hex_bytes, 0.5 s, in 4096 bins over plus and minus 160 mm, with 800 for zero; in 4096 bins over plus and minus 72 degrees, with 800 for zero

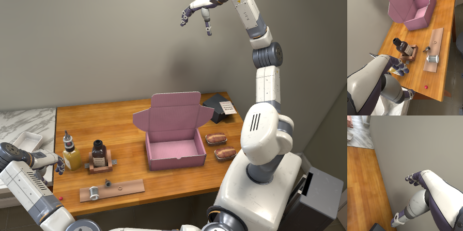R 136 545 1050, 0 100 0, -85 0 52, 96, tips 15 -12 123, 21 106 124, 4 106 125, -13 107 122, -28 104 102. L -341 889 570, -1 100 0, -56 -1 -83, 43, tips 15 -17 124, 24 -75 126, 6 -76 125, -10 -40 66, -21 -39 60. Base. Camera 1900, 6 70 71, 100 -9 0

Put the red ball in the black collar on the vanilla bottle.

800800800800800800000800800800800800800800800800800800800800800800803801C007FE8067DC8C5800800800800800800800800800800800800800800800800800800
